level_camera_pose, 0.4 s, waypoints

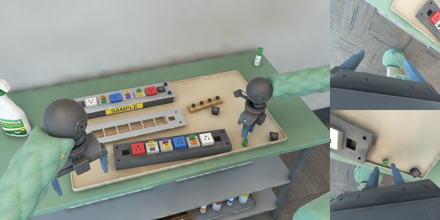R 319 923 823, -1 100 0, 67 1 75, 34. L -198 690 459, 0 100 0, 83 0 55, 110. Camera 1004, 1 70 71, 100 -1 0
R580731456499600500567501575034 L451673365500600500583500555110

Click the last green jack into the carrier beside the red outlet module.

R580742455500600500565500576034 L450673365
